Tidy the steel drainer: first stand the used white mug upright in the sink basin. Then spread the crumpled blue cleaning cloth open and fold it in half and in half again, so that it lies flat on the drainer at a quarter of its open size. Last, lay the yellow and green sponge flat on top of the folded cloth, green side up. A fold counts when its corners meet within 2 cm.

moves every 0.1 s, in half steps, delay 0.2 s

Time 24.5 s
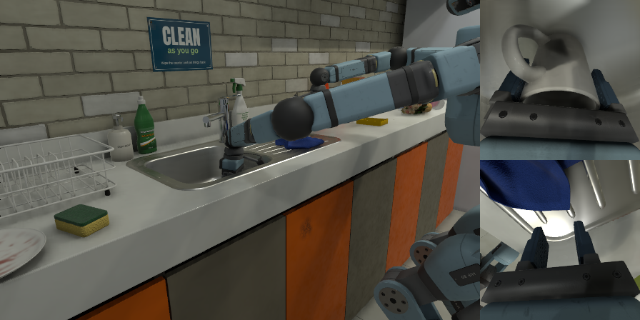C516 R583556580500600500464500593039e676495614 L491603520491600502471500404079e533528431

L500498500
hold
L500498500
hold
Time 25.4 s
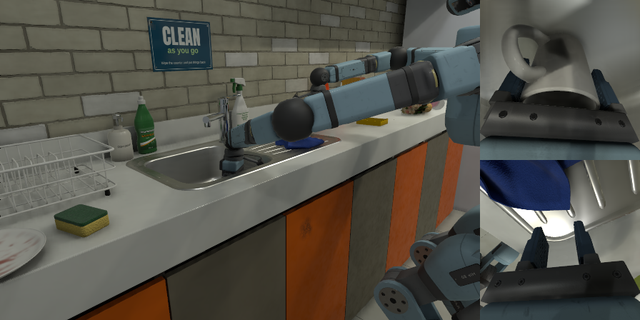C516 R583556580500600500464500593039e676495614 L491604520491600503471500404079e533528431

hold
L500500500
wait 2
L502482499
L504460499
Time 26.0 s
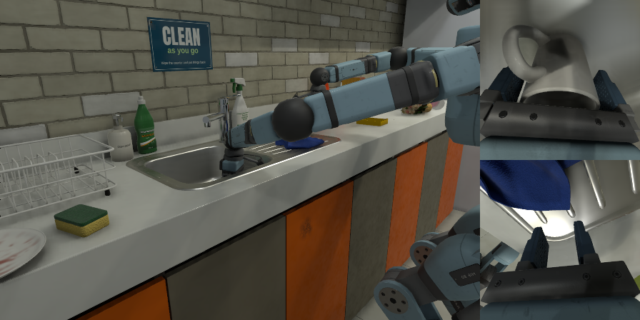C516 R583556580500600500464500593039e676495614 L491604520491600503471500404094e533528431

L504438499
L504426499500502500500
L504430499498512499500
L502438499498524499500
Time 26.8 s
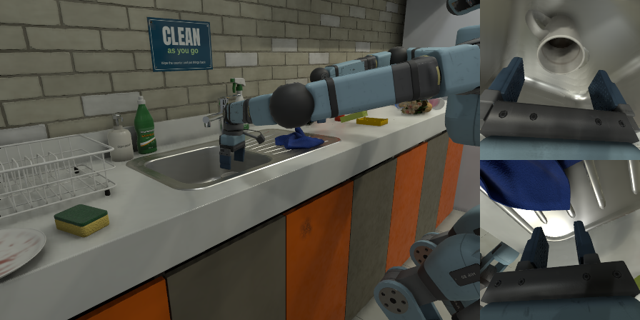C516 R583556580500600500464500593039e676495614 L492579520492600503454499411094e532520426

L502428501498534499500
L505432505498536499500
L514444513498534499500
L523456523498534499489
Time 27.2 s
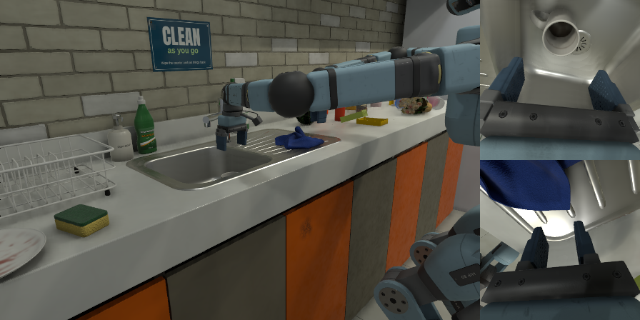C516 R583556580500600500464500593039e676495614 L492565520494600503434498425094e531513425

L535472532498534499500
L544486542499534498480e497490530
L552496550498534499500
L560500555498534499491
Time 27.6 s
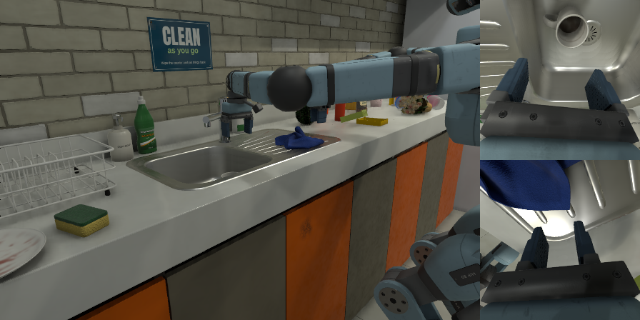C516 R583556580500600500464500593039e676495614 L499555525496600503415498448074e531510428

L562500556498536499500
L560500557499536498491
L560500557499534498500e502496549
L560502557498534499492
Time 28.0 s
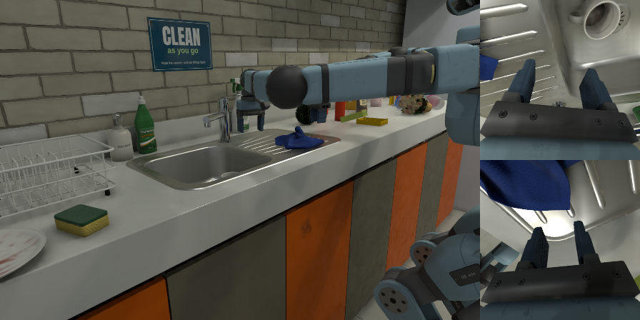C516 R583556580500600500464500593039e676495614 L512554537497600502404498473056e530510437

L560500557498536499500
L560502557498536499491
L557502553498534499500
L554504548499532498496
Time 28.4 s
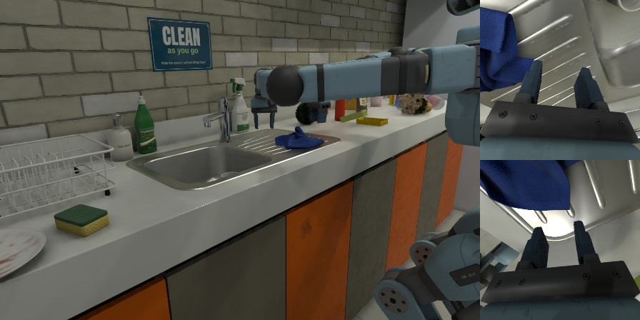C516 R583556580500600500464500593039e676495614 L525554550499600501400499500039e531510448

L544512540499526498500e509500543
L533524533500518500500
L525542524500510500500
L519556516
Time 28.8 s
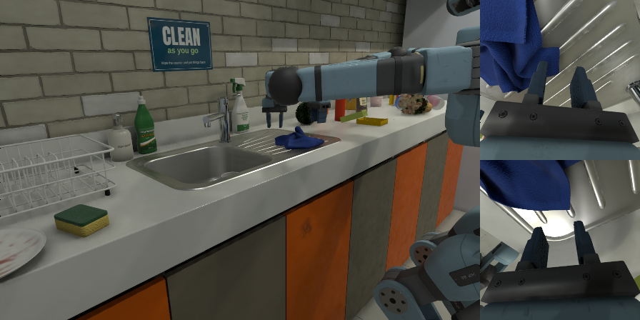C516 R583556580500600500464500593039e676495614 L536557560500600500402500521035e534511459

L513554509
L508540506
L503520503
hold
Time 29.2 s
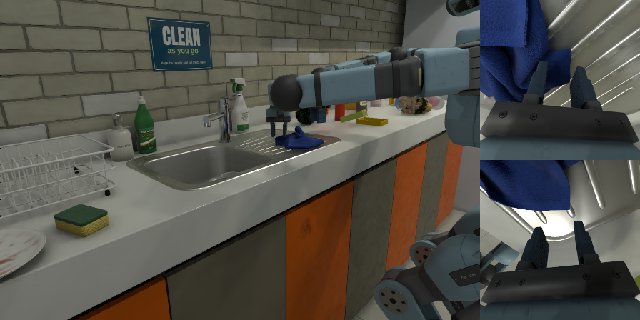C516 R583556580500600500464500593039e676495614 L539566563500600499403500524035e535516463

hold
hold
L501512496
L500524492
L500530492
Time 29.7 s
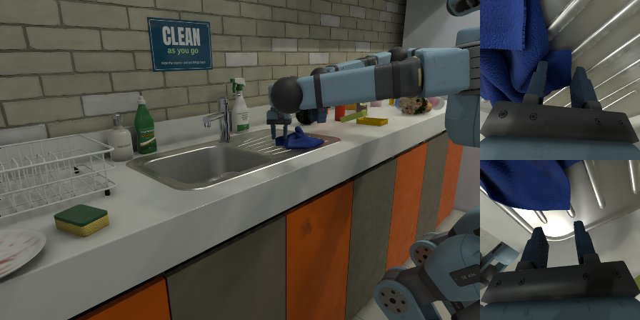C516 R583556580500600500464500593039e676495614 L540569563500600500403500524035e536517464

L499528498
L500518500
hold
hold
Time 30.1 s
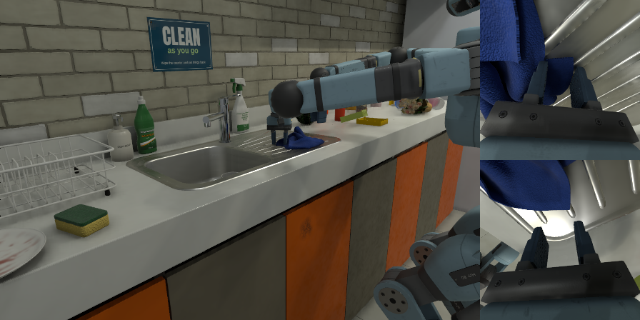C516 R583556580500600500464500593039e676495614 L540574562500600500403500524035e536520463

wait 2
L500510500499500502490
L499510498499500502490
L499510498498500501490
L496510499498500501490
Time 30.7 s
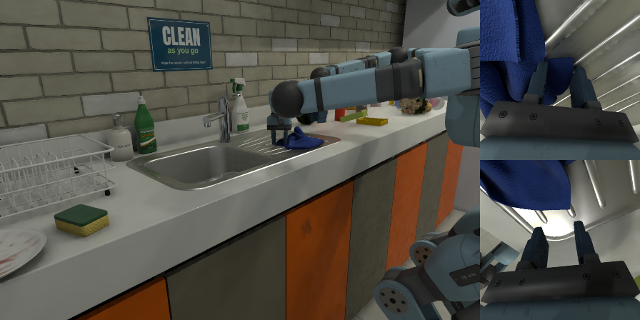C516 R583556580500600500464500593039e676495614 L540574562500600500403500524035e536520463

L496510501498500501490
L498510501499500502490
L498510499
L496512499498498501492
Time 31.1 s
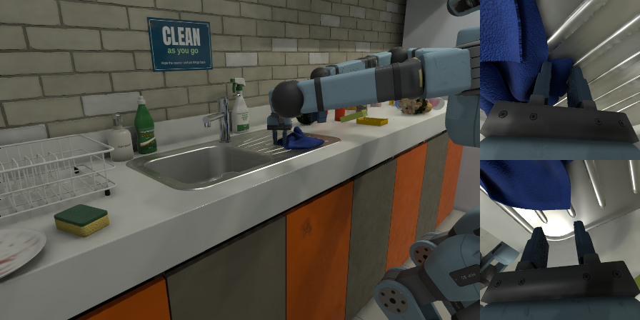C516 R583556580500600500464500593039e676495614 L540574562500600500403500525025e536520463

L496512499498498501492
L496512499498498501495
hold
hold
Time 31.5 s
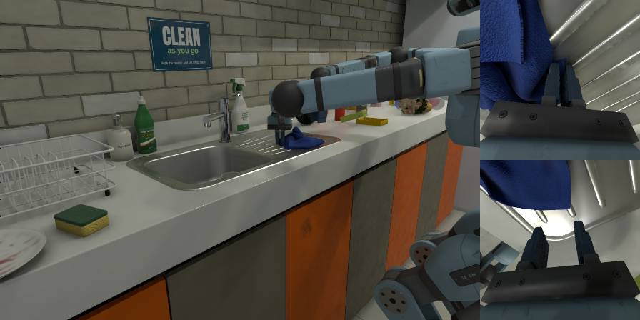C516 R583556580500600500464500593039e676495614 L540574562500600500403500524007e536520463

hold
L500498484e495486489
L503482462e488480464
L505468439499500502490
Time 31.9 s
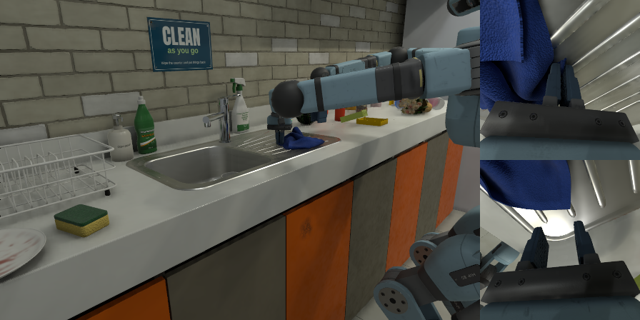C516 R583556580500600500464500593039e676495614 L540574562500600500403500524004e536520463

L506462420
L506470412500496500500
L505484410499490498500
L503498410499486498500
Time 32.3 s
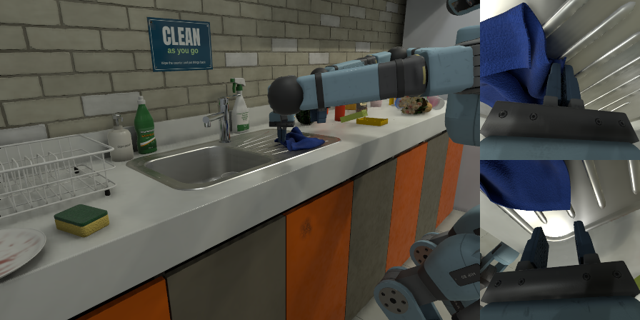C516 R583556580500600500464500593039e676495614 L541568550499600500403499524004e532516451

L504506412500484500500
L506510412498484501500e501492417
L506512412498482499500
L504510414499482498500
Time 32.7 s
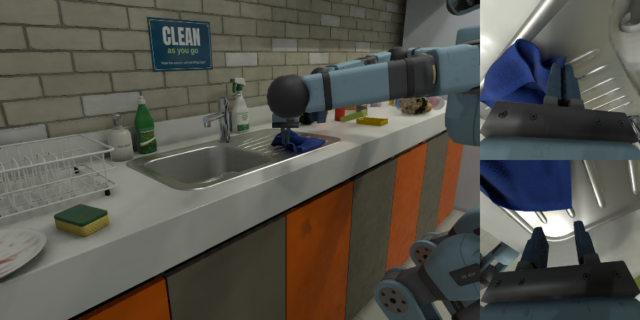C516 R583556580500600500464500593039e676495614 L542567530499600500401499515004e531515431

L504510420500484500500
L504508437500488500500
L503506458500492500500
L501502479
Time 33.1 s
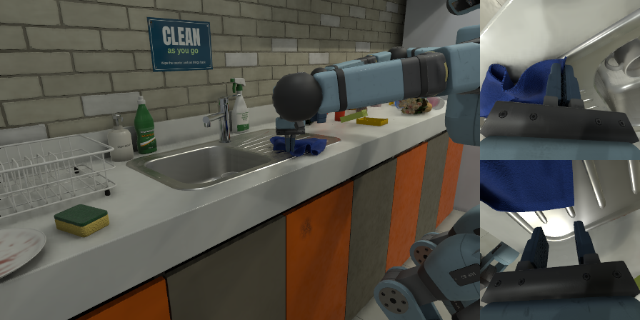C516 R583556580500600500464500593039e676495614 L543569512499600500400499502004e533514413

hold
L500500500
hold
L500500500500498500500
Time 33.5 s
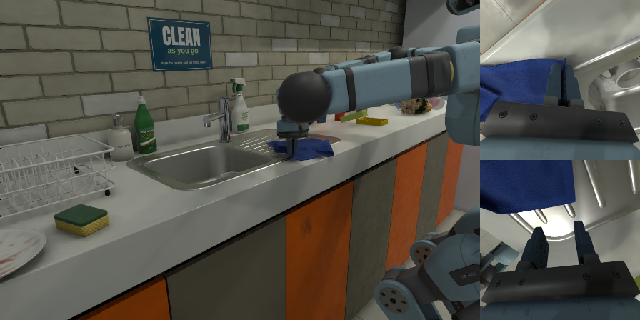C516 R583556580500600500464500593039e676495614 L544570506499600500400499499004e534514407

hold
hold
L509500494
L521500486
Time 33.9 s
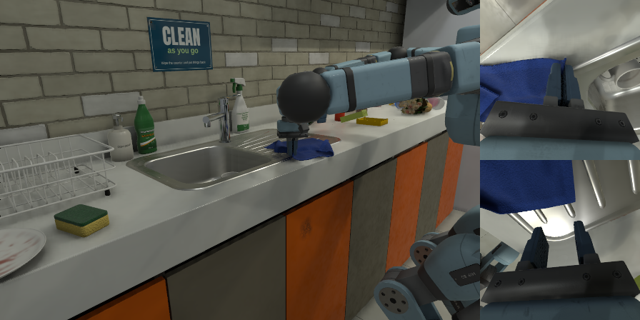C516 R583556580500600500464500593039e676495614 L544570506499600499400499498004e534514407

L533498477
L541498469
L540498471
L529498478
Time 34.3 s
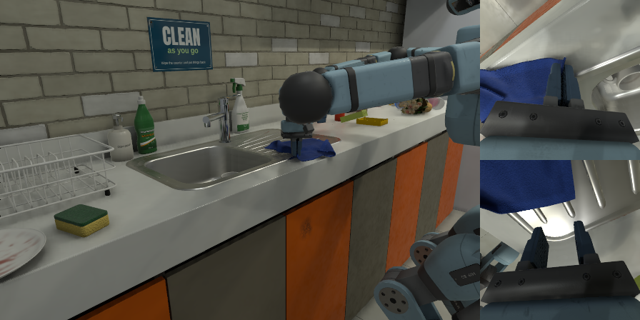C516 R583556580500600500464500593039e676495614 L548570503499600500400499498004e535514404

L515500488
hold
hold
L500500500
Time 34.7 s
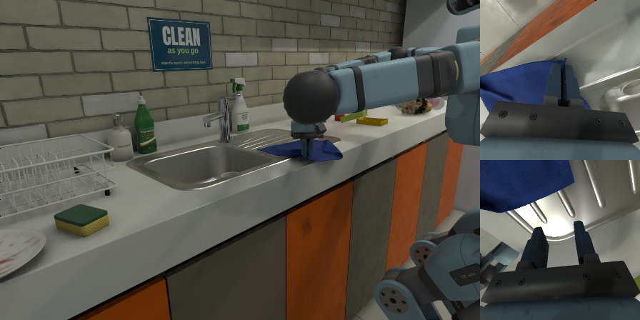C516 R583556580500600500464500593039e676495614 L554569498499600500400499498004e536513400

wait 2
L500498500500500500536
L500496500
L500496500
L501496502
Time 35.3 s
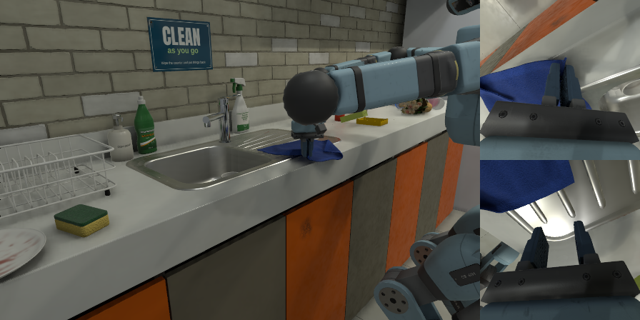C516 R583556580500600500464500593039e676495614 L555569498499600499400499498016e536513400

L496484507
L489472515e495488512
L480462526e492482523
L476462533500502500500
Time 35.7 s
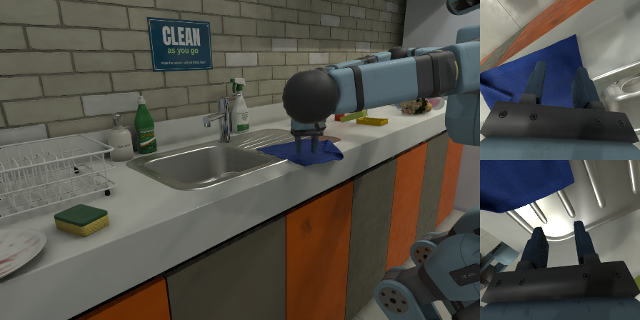C516 R583556580500600500464500593039e676495614 L554566499499600499400499498040e536513401

L474474536500514500500
L476490533500528500500
L473500538500534500500
L468504544500534500500
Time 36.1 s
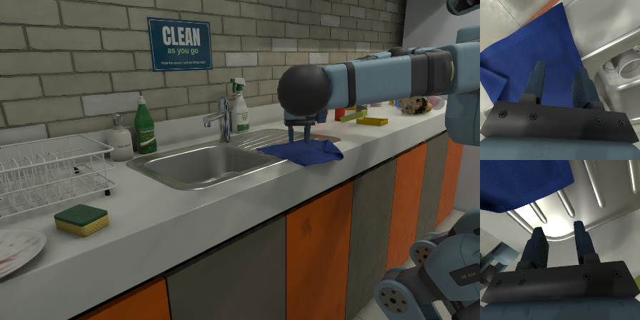C516 R583556580500600500464500593039e676495614 L549560506499600499400499506040e534510407

L467506546500534500500
L466506544500534500500
L468504544500534500500
L468504545500534500500
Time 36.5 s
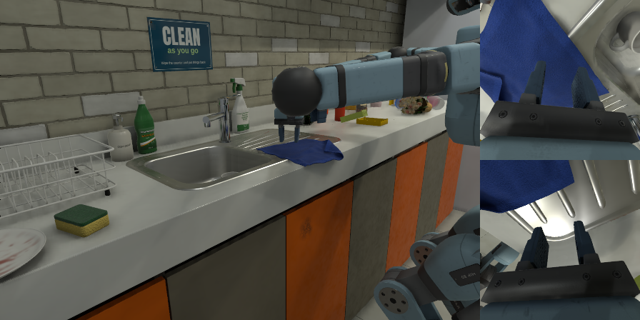C516 R583556580500600500464500593039e676495614 L542561515500600499405500532040e532511415

L467504546500532500500
R498502501500498500500 L466504544502532499500e497498542
R486508495500492500500 L466504544502534499500e497494544
R473516491500484500500 L468504544500534500500
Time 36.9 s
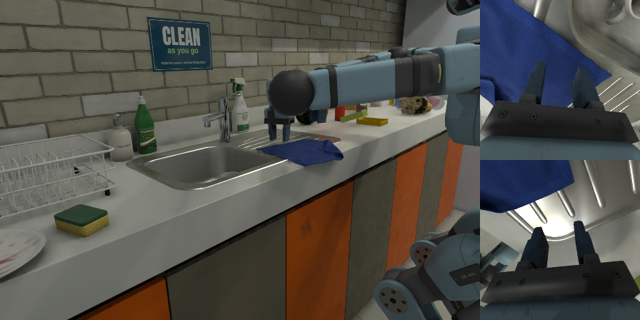C516 R583556580500600500464500593039e676495614 L535562524500600499415501552040e531513425

R460524488500474500500 L471506539500532500500
R453530485500470500500 L476510533502528499500
R460538488500478500500 L477524531502516501500
R473544491500488500500 L477536531501504502500
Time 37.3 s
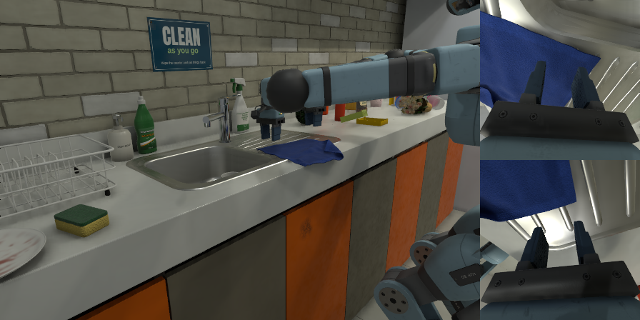C516 R576560578500600500451500587039e671498610 L528563534501600499433501574040e531512434

R484544496 L482536525
R493534498 L488530518
R498518499 L494516508
hold
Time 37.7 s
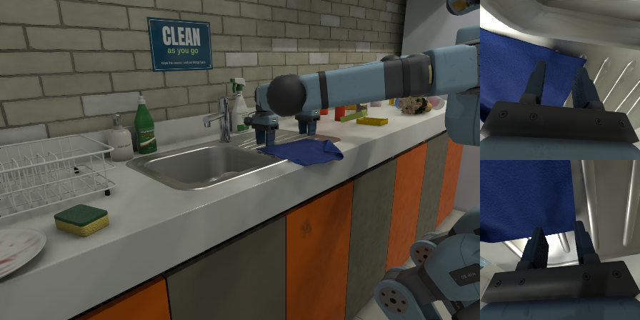C516 R571570577500600500444501583039e665504604 L523570540500600499436501577040e531515441

hold
hold
R501508498 L501508504
R503518495 L502518508
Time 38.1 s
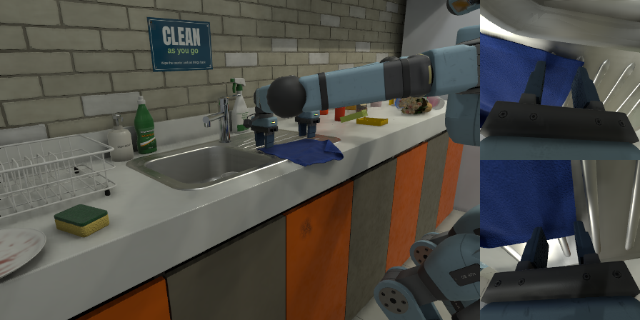C516 R571571576500600500444500583039e665505604 L523571541500600500436500577040e531516442

R501524498 L502522506
R500522500 L501520502
R500512500 L500512500
R500506500
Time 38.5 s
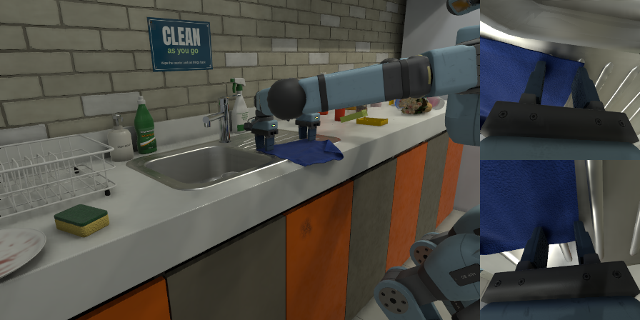C516 R571575576500600500444500583039e665507604 L523574542500600500436500577040e532518443

hold
R500506500500500500490 L500512500499500498490
R500506500500500500490 L500512500499500498490
R500506500500500500490 L500512500498500501490
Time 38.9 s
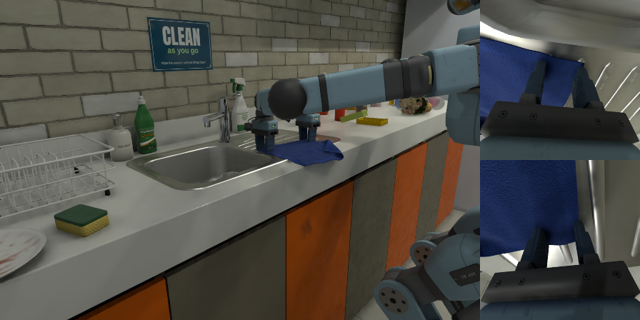C516 R571575576500600500444500583039e665507604 L523574542500600500436500577040e532518443

R499506502500500500490 L499512498498500501490
R499506502499500498490 L498512501500500500490
R498506501499500498490 L498512501500500500490
R498506501500500500491 L498510501500500500490
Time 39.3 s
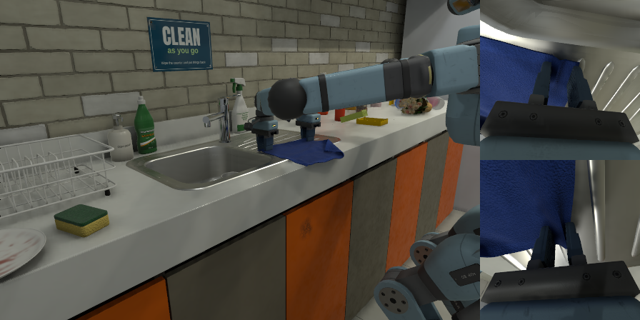C516 R571575576499600500444500583019e665507604 L523574542500600500436500577020e532518443

R499510502500500500495 L498510501500500500492
R499510502499500498495 L498512501500500500495
hold
hold
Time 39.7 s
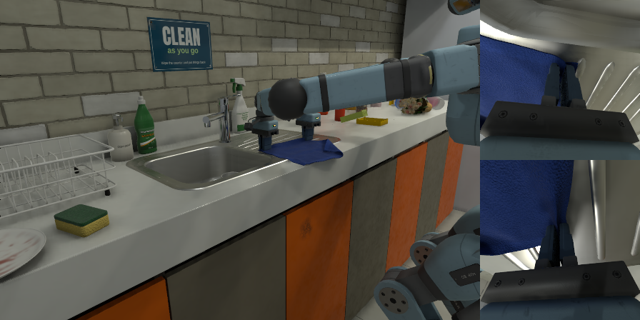C516 R571574575499600500443500582006e665507604 L524574542500600500436500577004e532518443

hold
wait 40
R508490498502500499500 L507490494e497488490
R518466489 L517466487e495478483
R528440482500498500500 L532438479e495470472
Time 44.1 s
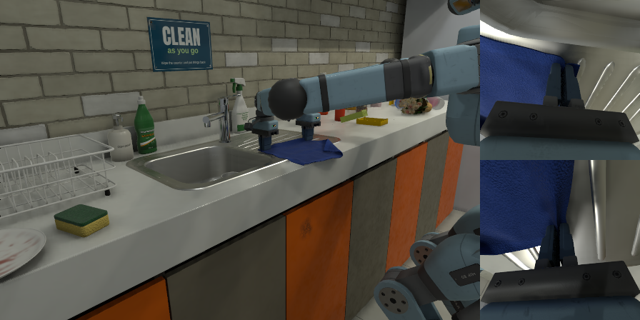C516 R572574575500600499443501582005e665507604 L524574542500600500436500577004e532518443

R537418476500496500500 L545418474500498500500
R544412472500494500500 L550412468
R548416469500494500490 L551416466499498498500
R551420464 L556422461
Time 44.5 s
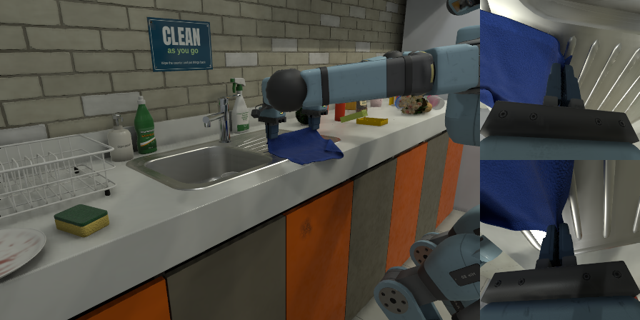C516 R578560571500600500442500581004e669499608 L531560537500600500435500576004e531512438

R556426461500496500500 L563424457
R563432457499494498500 L568430451498498501500e500468467
R565440454499494498500 L573438448
R566446452499494498500e527456509 L575446447499498498500
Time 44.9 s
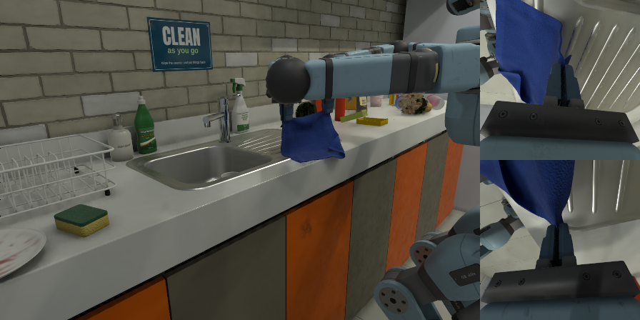C516 R590543563499600500439499579004e676489612 L544543528500600500435500576004e530506430

R567450449e524456506 L577448445
R569450449500496500500e525466508 L578450442499498498500
R571450448500494500500e522468505 L578450442
R569452449 L578450444
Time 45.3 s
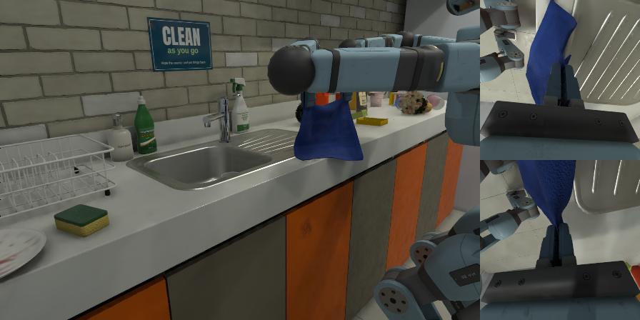C516 R605531552500600501436499577004e682479615 L561530516500600500433500575004e531501423

R567458449499496498500 L577456445498498499500
R563490455499494498500 L571490448
R554530463 L559528458
R525568485 L530568482499498498500e501520487
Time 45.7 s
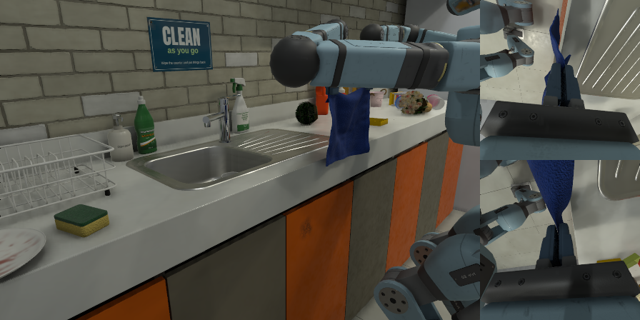C516 R620521541499600501434499575004e686472615 L578521504500600500433500574004e532496418

R494590508 L498592507
R469590533 L471590532
R452576552 L453576551
R441556567e500536508 L441556565
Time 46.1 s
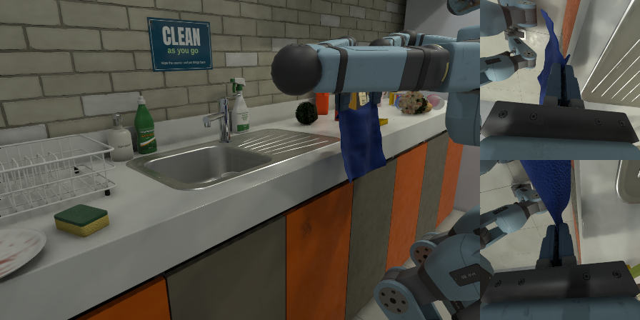C516 R623537539500600501433500574004e685478617 L582536502500600500432501573004e532501416

R434542573e499524504 L434542571
R433536575 L431538576
R430536574 L431536576e496510549
R431536576 L429536576
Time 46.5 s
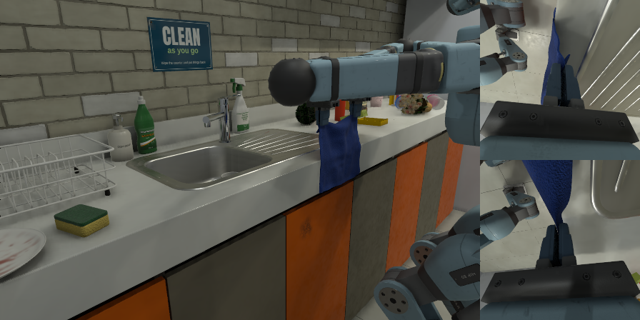C516 R610549554500600500433500574004e685486618 L569548516501600499432501573004e531507422

R431534576 L429534576
R430534574 L431536576
R430538574 L430540574
R432542573e473526482 L432542573e506510563
